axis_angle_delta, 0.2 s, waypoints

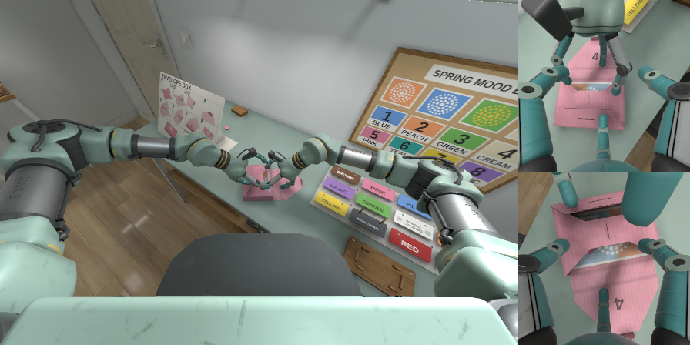R 506 -52 48, 10 55 -83, 78 -56 -28, 104, tips 0 -60 147, 52 30 147, -52 30 146. L 476 -1 113, 13 -70 -70, -88 -41 25, 103, tips 0 60 147, 52 -30 147, -50 -30 147. Base. Head 0 52. Camera 101 -1 619, 61 0 -79, 0 -100 0

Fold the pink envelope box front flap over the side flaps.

right position: 0.0 -0.2 0.0; rotation: 0.98 -0.20 0.01 2.3; gripper: 10.5; thumb: 0.0 0.0 0.0; index: 0.0 0.0 0.0; middle: -0.1 0.0 0.0
left position: -0.2 -0.2 -0.4; rotation: 0.04 -0.74 -0.67 1.4; gripper: 10.4; thumb: 0.0 0.0 0.0; index: 0.0 0.0 0.0; middle: -0.3 0.0 -0.1
base: 0.0 0.0 0.0
head: -0.2 0.0
